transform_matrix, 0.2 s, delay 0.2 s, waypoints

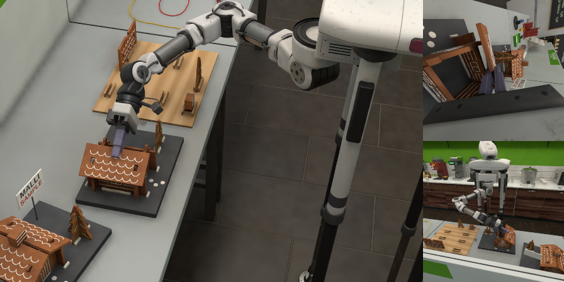R 695 275 123, -2 87 -50, -1 50 87, 6. Base. Camera 194 1469 1383, 15 -71 -69, -97 -23 3
matrix: -1.000 -0.006 -0.023 0.695 -0.023 0.500 0.866 0.275 0.006 0.866 -0.500 0.123; gripper: 0.006
base: 0.000 0.000 0.000

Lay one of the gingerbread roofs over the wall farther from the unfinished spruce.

matrix: -1.000 -0.006 -0.024 0.695 -0.024 0.500 0.866 0.271 0.006 0.866 -0.500 0.116
base: 0.000 0.000 -0.001
